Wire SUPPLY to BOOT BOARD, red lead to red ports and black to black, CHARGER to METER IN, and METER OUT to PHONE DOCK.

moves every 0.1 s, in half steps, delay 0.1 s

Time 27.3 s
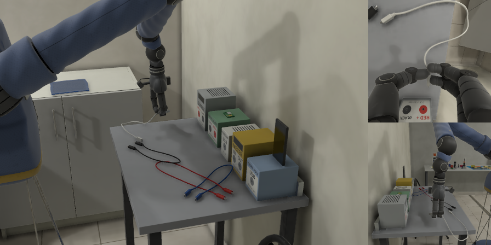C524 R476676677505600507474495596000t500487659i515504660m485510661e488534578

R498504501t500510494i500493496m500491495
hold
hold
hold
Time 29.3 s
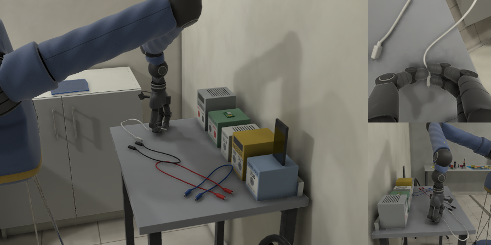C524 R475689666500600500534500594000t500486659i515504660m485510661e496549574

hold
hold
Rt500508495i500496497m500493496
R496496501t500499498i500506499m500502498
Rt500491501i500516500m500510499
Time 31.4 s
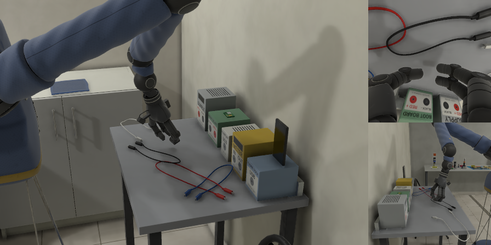C524 R487678622530593520440503580026t500475658i515523660m485524660e496531526

R511496451479436483500e506532424
R510494454479436485500e506544417
R509496452477436486500
R510496454477436486500
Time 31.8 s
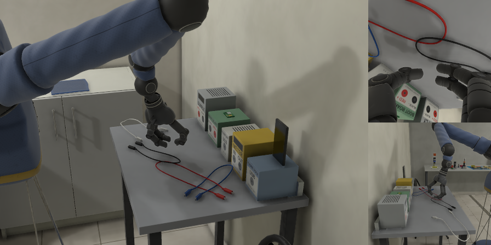C524 R490677611532593521412521542026t500475658i515523660m485524660e497538509

R509496456476436488500
R509496458476434488500e497540420
R511496456476434488500e495544416
R510498454476436490500e488528428
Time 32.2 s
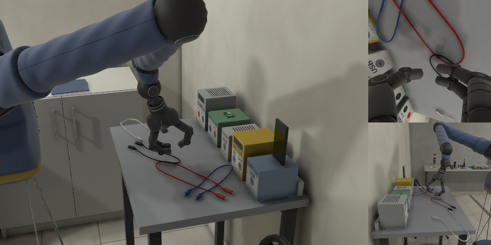C524 R493677601531593520406533492026t500475658i515523660m485524660e496542495

R509496456476436490500e483508440
R509496458477436492500e481506445
R509498458477434492500e482514443
R509498458478434494500e486540433
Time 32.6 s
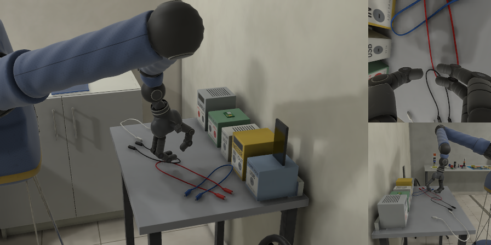C524 R495677591528594518424533445026t500475658i515523660m485524660e493545482

R509496458478434496500e486542435
R509498458478434496500e483526447
R509498458478434496500e482510457
R509500458479434498500e481508460
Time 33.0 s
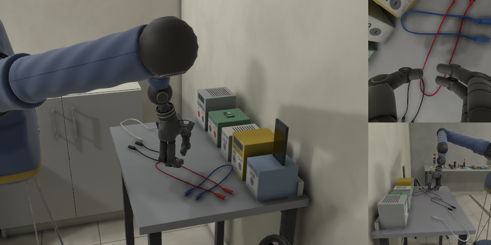C524 R498677582523596516461524411026t500475658i515523660m485524660e489551470

R509498458479434500500e482512459
R509500458482432501500e485536454
R511500458482432501500e487538454
R509502458482432503500e487522466
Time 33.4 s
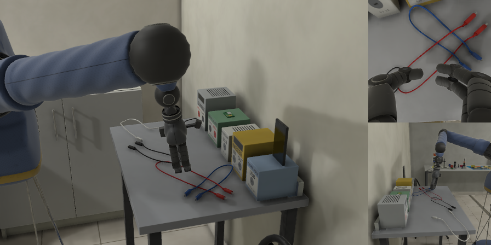C524 R500677572518598512509510401026t500475658i515523660m485524660e486554462

R509500458483434505500e487508475
R509500458485434506500e485502477
R511504456486434508500
R511506458488440508500
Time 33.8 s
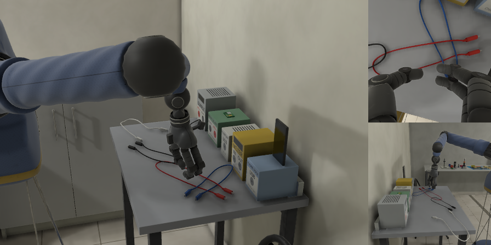C524 R502678563510599507555500416026t500475658i515523660m485524660e483556456

R508508461490450509500
R505510467492468508500
R504512478493484506500
R501508489
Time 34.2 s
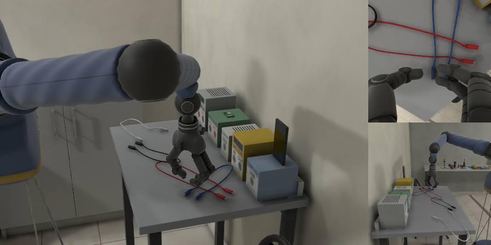C524 R504680554502600502581500441026t500475658i515523660m485524660e482558453

hold
hold
hold
hold
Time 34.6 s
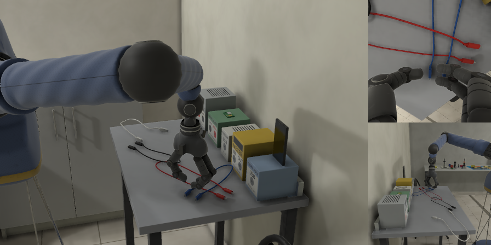C524 R505682552501600500582500443026t500475658i515523660m485524660e482558453

R498506499493496496500t500502500i500499500m500499500e510490522
R496514499486494494500t500507497i500495498m500495498
R496518501486494494500t500503499i500498499m500498499
R496518501490496494500t500507497i500495498m500495498
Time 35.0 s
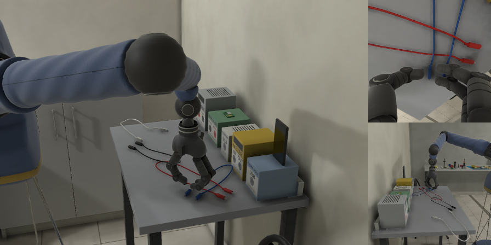C524 R505684552503600494584494446019t500479657i515521659m485521659e484556458

R496518501t500499501i500500501m500499501
R497516505498500499500t500504499i500496499m500496499
R497514505t500496503i500502502m500501502
R495510505t500497502
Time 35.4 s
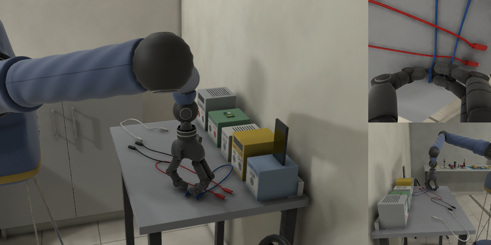C524 R505688552505599490584491447014t500482656i515518659m485518659e488557463

Ri500502501m500502501
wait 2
Rm500502500
Rm500502501
Rt500499500
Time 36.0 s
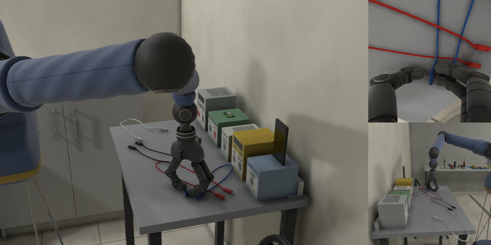C524 R504689553505599490584490447019t500478658i515520660m485520660e488557464

hold
Rt500498501
Rt500504501i500496500m500497501
Ri500495500m500496500
Rt500505500m500495500
Rt500504500i500495500m500495500
Rt500503500i500495500m500495500
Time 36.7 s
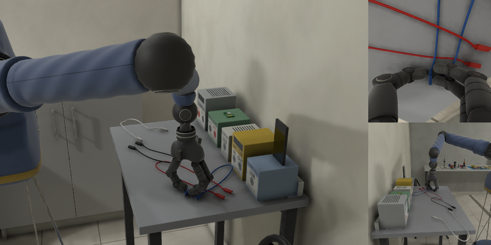C524 R504689553505599490584490447012t500482659i515516660m485517660e488557464

Rt500503500i500495500m500495500
Rt500504500i500495500m500495500
Rt500499500i500495500m500501500
Ri500494500m500501500
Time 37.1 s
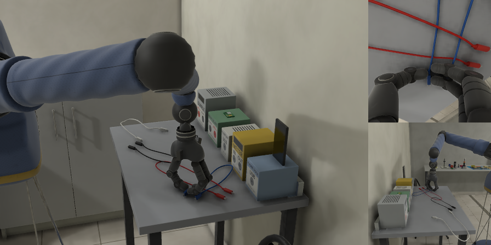C524 R504689553506599490584490447004t500485659i515511660m485513660e488557465

Ri500494499
Ri500494499
Rt500508496i500495496m500495497
Rt500515491i500491493m500489494
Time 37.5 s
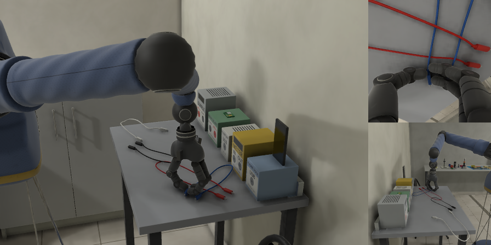C524 R504689553506599490584490447004t500483659i515506661m485514660e488557465

Rt500520488i500487491m500484492
Rt500518489
hold
Ri500486491
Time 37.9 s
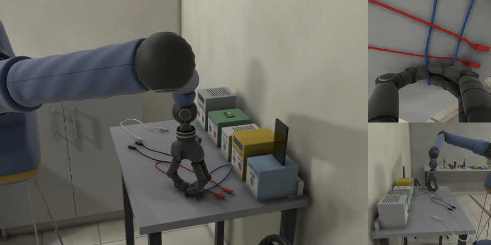C524 R504689553506599490584490447000t500487658i515506660m485512659e489557465

Rt500518488i500485491m500485492
hold
hold
R498492501
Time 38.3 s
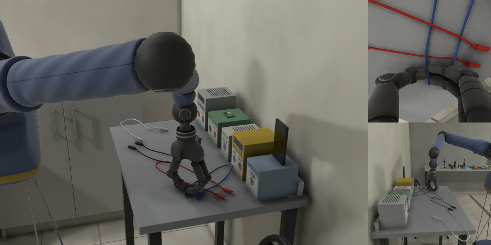C524 R504689553506599490584490447000t500487658i515506660m485512659e489557465

R496484499
R488474495502506499500t500517489i500486491m500486493
R477466492504510499500t500514491i500488493m500488494
R465454487508516498500t500510494i500491495m500491496
